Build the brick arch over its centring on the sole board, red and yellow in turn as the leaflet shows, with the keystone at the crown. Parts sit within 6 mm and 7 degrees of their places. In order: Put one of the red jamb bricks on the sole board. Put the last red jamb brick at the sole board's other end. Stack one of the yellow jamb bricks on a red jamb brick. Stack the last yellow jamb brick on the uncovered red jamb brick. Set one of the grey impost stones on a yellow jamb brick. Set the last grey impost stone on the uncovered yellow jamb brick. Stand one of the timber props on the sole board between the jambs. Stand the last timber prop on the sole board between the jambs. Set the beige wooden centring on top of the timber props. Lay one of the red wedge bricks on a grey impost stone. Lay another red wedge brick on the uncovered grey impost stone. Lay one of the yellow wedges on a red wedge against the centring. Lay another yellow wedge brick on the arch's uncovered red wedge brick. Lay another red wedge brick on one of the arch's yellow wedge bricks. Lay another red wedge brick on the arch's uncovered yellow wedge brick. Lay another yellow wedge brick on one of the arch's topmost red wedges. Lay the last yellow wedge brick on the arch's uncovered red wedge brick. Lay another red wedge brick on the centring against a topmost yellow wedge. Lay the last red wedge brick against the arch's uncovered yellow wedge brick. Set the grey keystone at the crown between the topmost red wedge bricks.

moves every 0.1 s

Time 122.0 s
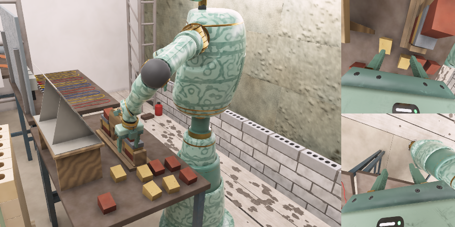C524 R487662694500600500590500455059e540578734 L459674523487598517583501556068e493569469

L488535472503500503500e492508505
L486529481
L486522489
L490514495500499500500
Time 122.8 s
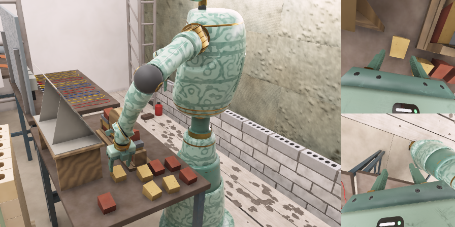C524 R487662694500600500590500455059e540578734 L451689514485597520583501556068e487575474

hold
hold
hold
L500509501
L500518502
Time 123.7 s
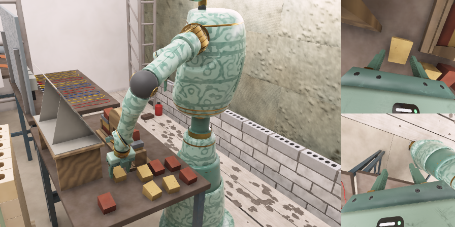C524 R487662694500600500590500455059e540578734 L450698515485597521583501556068e483581479

hold
L499501500
hold
hold
L499501500500500500493
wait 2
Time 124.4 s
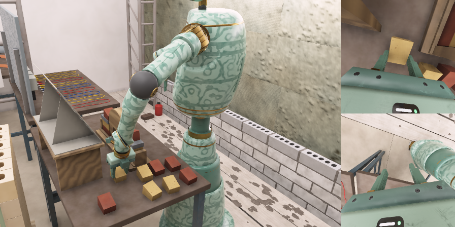C524 R487662694500600500590500455059e540578734 L450699515485597521583501556050e483582479

L501490498499500500500
L502478495
L504464496501500501500
L507454499502500502500
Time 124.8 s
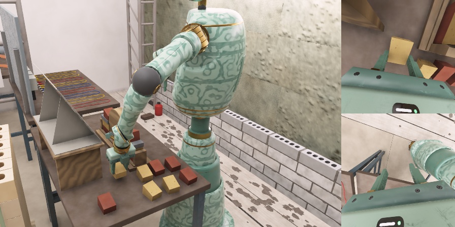C524 R487662694500600500590500455059e540578734 L451690513484597521583501556050e487576474

L505451510504501503500
L501451522506501503500
L495455531507501504500
L492457535506501504500
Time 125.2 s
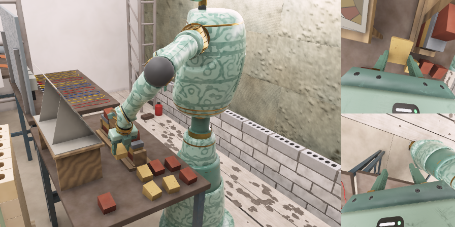C524 R487662694500600500590500455059e540578734 L452670521480594527583502555050e496567468

L490460538506500503500
L489463540506500503500
L487465541505501504500
L486467542505501504500e481498508
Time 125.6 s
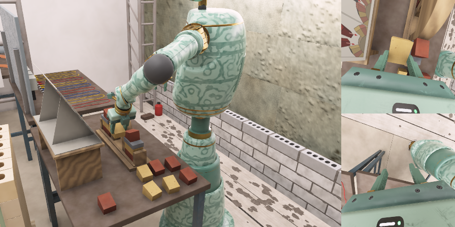C524 R487662694500600500590500455059e540578734 L447654538476591535583501555050e494565468

L485470544505500503500e475498511
L484473545504500502500e471502515
L484477547503501502500e466503520
L483480548503501502500e464505524
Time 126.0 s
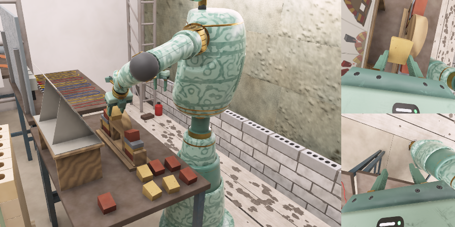C524 R487662694500600500590500455059e540578734 L440643558473588540584501555050e482565475

L481484549503500502500e463507529
L482489549e463506533
L482495549e463506538
L482501549501500501500e466508541
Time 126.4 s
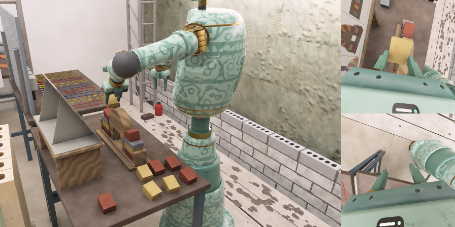C524 R487662694500600500590500455059e540578734 L433638580472586542584501555050e465568490

L483509548e471512542
L485517545e476515543
L489524538
L493528529
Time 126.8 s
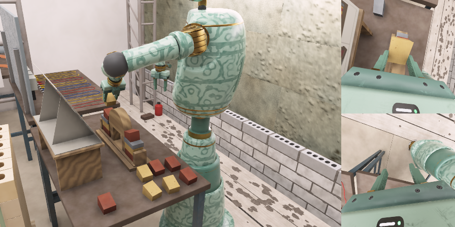C524 R487662694500600500590500456059e540578734 L426645599471586542584501555050e455574509

L496525520
L498521513
L499516507
L500512503
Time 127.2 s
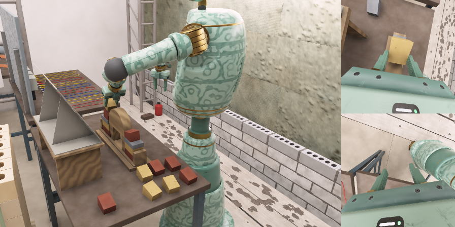C524 R487662694500600500590500455059e540578734 L425655606471586542583501555050e454581517

L500507502
L501504501
L500503500
L500502500
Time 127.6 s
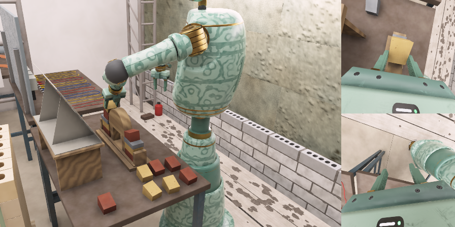C524 R487662694500600500590500455059e540578734 L425657607471586542584501555050e454583518

hold
hold
hold
L501499499
L502501498501500501500
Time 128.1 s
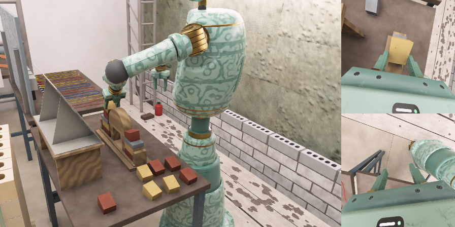C524 R487662694500600500590500455059e540578734 L425658607471586542584502555050e454583518

L502502497
L502503496501499500500
L502504497501499500500
L502504499
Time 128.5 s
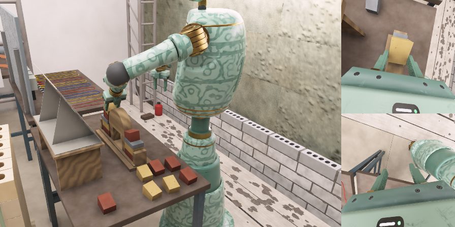C524 R487662694500600500590500455059e540578734 L426660606470585543583501556050e455585517

L501503499
L501503500
L501503500500500500515
L500502500
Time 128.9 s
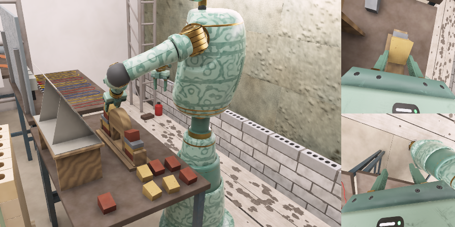C524 R487662694500600500590500455059e540578734 L426661606470585543583501556050e456586517

hold
hold
hold
hold
hold
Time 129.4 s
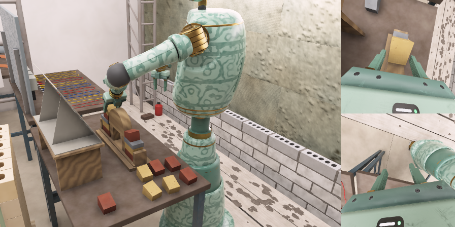C524 R487662694500600500590500455059e540578734 L426662606470585543583501556065e456586517

hold
L505489495
L509478488
L514470481499500499500
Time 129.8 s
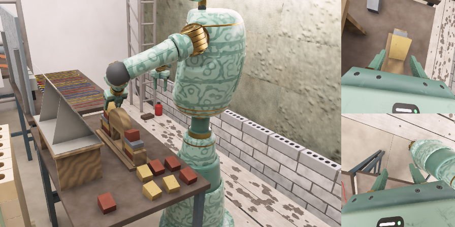C524 R487662694500600500590500455059e540578734 L428655602470585543583501556065e456583513

L519466475497501498500e503474475
L524471467494501496500e505471473
L528479460491500494500
L531490457490501493500
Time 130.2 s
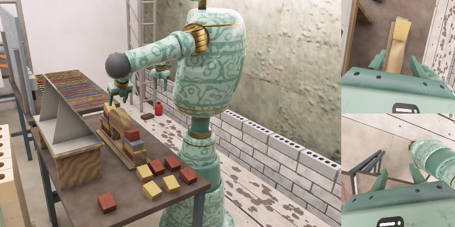C524 R487662694500600500590500455059e540578734 L439644587475591535583502555065e459573501

L533500455489501493492
L533508454489501493500
L533512454489501492500
L532516455489501492500
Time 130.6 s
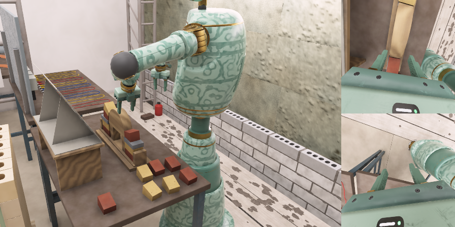C524 R487662694500600500590500455059e540578734 L452648567485597520584502554057e466569490

L530519456489500493500
L529522456489500493500
L528525457489501492500
L526529458489501492500
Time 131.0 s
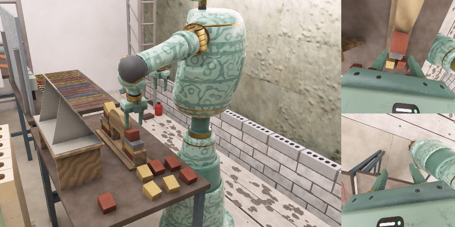C524 R487662694500600500590500455059e540578734 L464658549496600505585501553057e473570483

L524532459489500493500e509506494
L521534462490501494500e506507497
L519536464491501494500
L517538465491500493500
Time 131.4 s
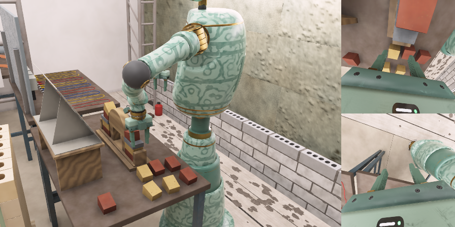C524 R487662694500600500590500455059e540578734 L473674532505599490586501552057e477574481

L515537468491500494500
L511533474492500495500e502519505
L508527480494501496500
L506518487496501498500
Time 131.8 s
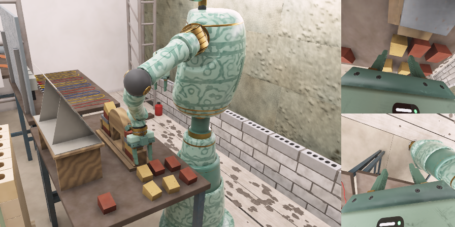C524 R487662694500600500590500455059e540578734 L477687521512597479586500551057e477581483

L504511492497500499500
L502506496
L501503498
hold
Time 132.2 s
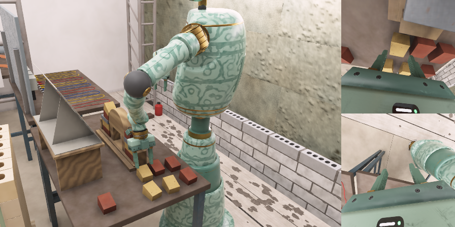C524 R487662694500600500590500455059e540578734 L477690520512597478586501551057e477583484

hold
L500500500
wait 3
L501509498500500499500
L503518496499500499500
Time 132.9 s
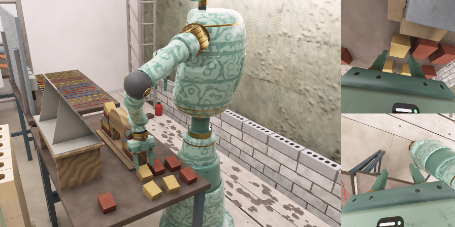C524 R487662694500600500590500455059e540578734 L478693519513596477586500551057e477584484

L503520496
L502516497
L502510498
L501506498500500500487
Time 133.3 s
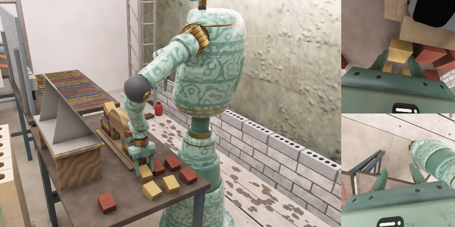C524 R487662694500600500590500455059e540578734 L479699518513596477586500551057e477588487

L500503499
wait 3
L501501500500500500493
hold
hold
L500490499501503500500
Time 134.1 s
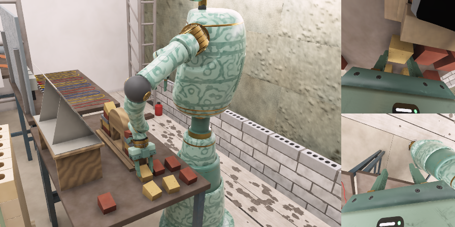C524 R487662694500600500590500455059e540578734 L479699517514596477586500551050e477588487

L500478498502507500500
L499467498504516498500
L500460499505525496500
L499460502505531495500e514478482
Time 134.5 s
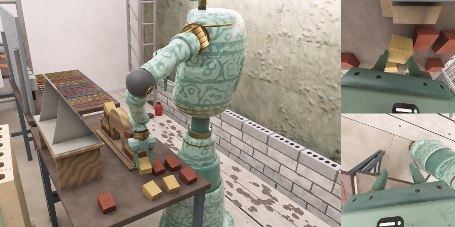C524 R487662694500600500590500455059e540578734 L478686517511597479595495530050e480579480

L498465505506532495500
L497468507506533495500
L496470510506533495500
L495473513505533495500
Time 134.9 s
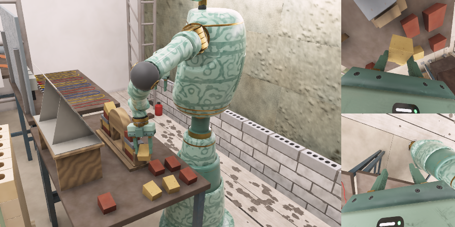C524 R487662694500600500590500455059e540578734 L477672520510598482597487481050e484572475

L494474515505533496500
L493475516505533496500
L493477517505533496500
L492478518505533497500
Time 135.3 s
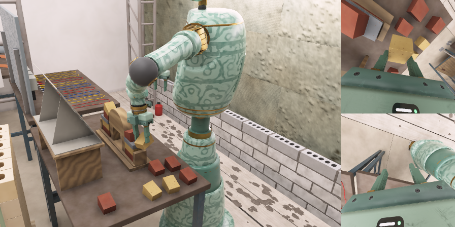C524 R487662694500600500590500455059e540578734 L474662527508599485575484435050e483569475

L492479518505533497500
L491481518505534497500e488491506
L491482519505534497500e487492507
L490485519505533497500e487495509
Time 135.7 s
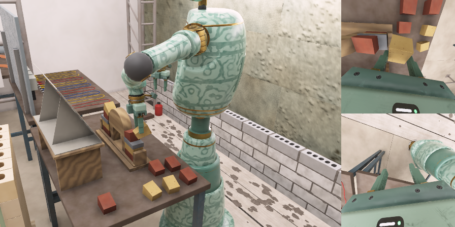C524 R487662694500600500590500455059e540578734 L471653535506599488532487406050e478566478

L490487520505533498500
L489491520504533499500
L489495521504534499500
L488500521504533499500
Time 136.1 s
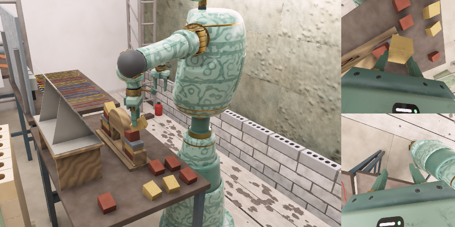C524 R487662694500600500590500455059e540578734 L466649544504600492483493402050e472566483

L488503521504533499500
L488507521504533499500
L489509521504533500500
L491510518503529501500
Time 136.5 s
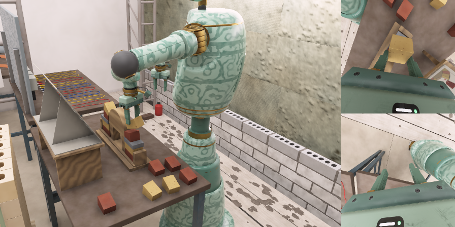C524 R487662694500600500590500455059e540578734 L461653553503600495437498422050e466568490

L492509515503524500500
L494507511502517500500
L496504507501512500500
L498502504501507500500
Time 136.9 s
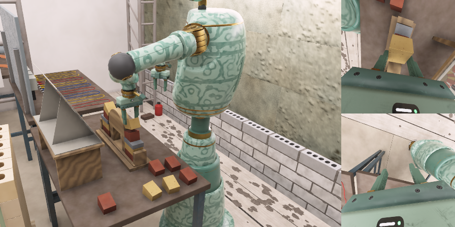C524 R487662694500600500590500455059e540578734 L458656558502600497418500442050e463571495

L499501502501504500500
hold
hold
hold
L500499501
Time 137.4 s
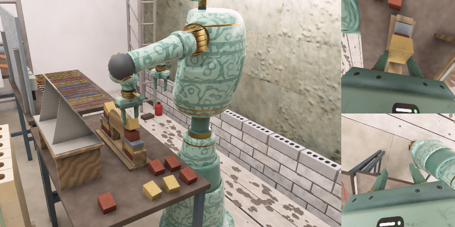C524 R487662694500600500590500455059e540578734 L458657559502600498416500445050e463571495

L499501502500500501500
L498503502
L498503502500500501500
L498503502
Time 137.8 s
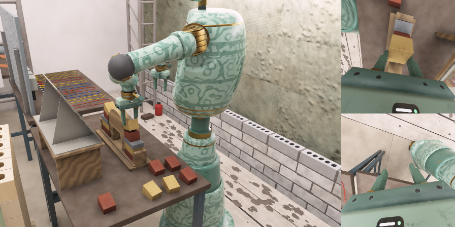C524 R487662694500600500590500455059e540578734 L457658560500600498416499445050e462572496

L498504502
L499504501
L500504500
L500503500
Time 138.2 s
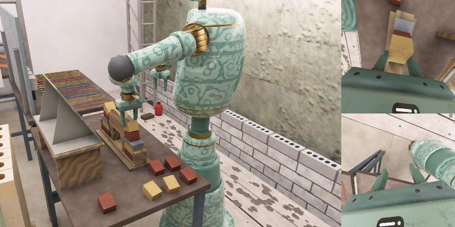C524 R487662694500600500590500455059e540578734 L456660560500600498416499445050e462574497

L500502500
L500502500501500501515
L501502500
L501501500500500500500
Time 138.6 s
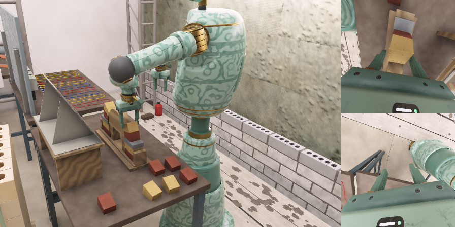C524 R487662694500600500590500455059e540578734 L456661560500600499416499445065e462574496

hold
hold
hold
hold
L500488500
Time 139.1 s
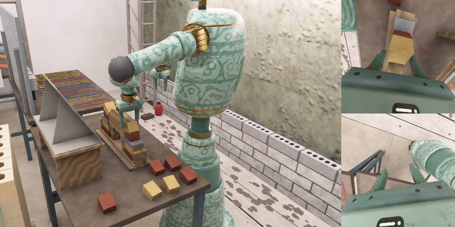C524 R487662694500600500590500455059e540578734 L456662560500600498416499445065e462574497

L501475499
L505470494
L509472487
L514483478501500501500
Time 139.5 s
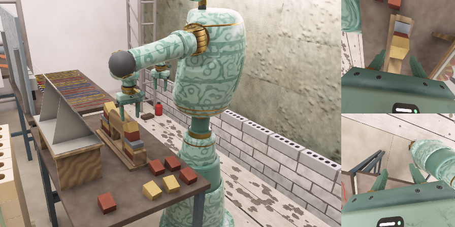C524 R487662694500600500590500455059e540578734 L458650558500600499416499445065e464568492

L519497471502500501500
L523515469503500501500
L525529470503500502500
L526537475503500502500
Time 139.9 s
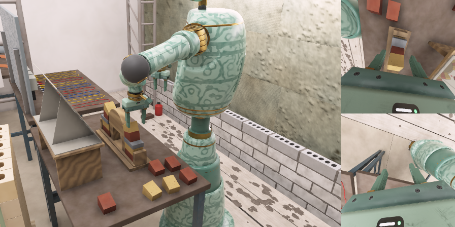C524 R487662694500600500590500455059e540578734 L467655545497600503416499445065e478569479

L527540479503500502500
L528542482503500502500e516512493
L528542483503499502500
L528540485503499502500
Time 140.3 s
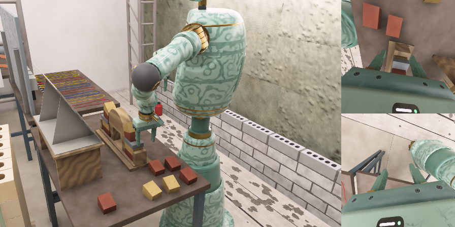C524 R487662694500600500590500455059e540578734 L479674536495600507416499445065e485575475

L527537487503500502500
L522530490
L516522493502500501500
L510514496
